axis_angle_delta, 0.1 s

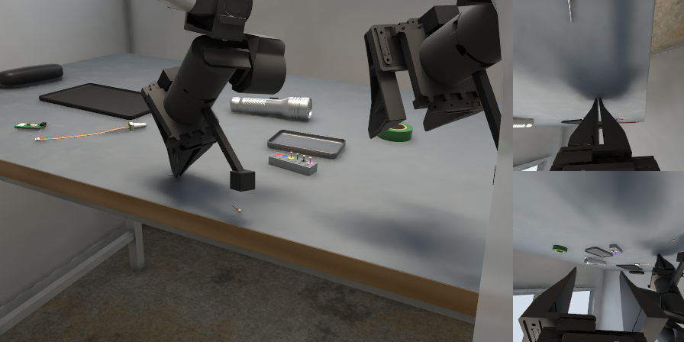R 630 -69 911, 45 68 -57, -84 54 -2, 75. L 522 203 814, 13 64 -76, -99 16 -3, 3. Camera 101 -252 1085, 73 55 -40, 61 -79 3

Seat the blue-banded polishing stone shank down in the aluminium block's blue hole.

right position: 0.0 0.0 0.0
left position: -0.4 -1.0 1.2; rotation: -0.29 0.20 -0.93 10.4; gripper: 0.2
